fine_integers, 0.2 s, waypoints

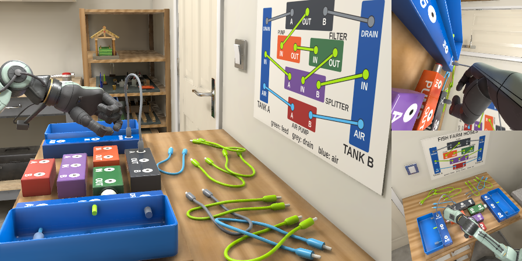R 519 193 105, 72 -42 -55, 53 85 4, 6, tips 22 38 129, 24 74 131, 8 53 90, -13 48 79. Base. Camera 480 -835 371, 22 94 -25, 97 -23 0
51924,19277,10540,6245,20789,-2798,606,2198,3847,12857,2385,7428,13051,814,5299,8959,-1339,4817,7948,0,0,0

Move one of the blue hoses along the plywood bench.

52855,14030,10446,7665,20936,-2978,593,2271,3796,12840,2329,7485,13080,812,5305,8976,-1341,4836,7947,-3,0,0
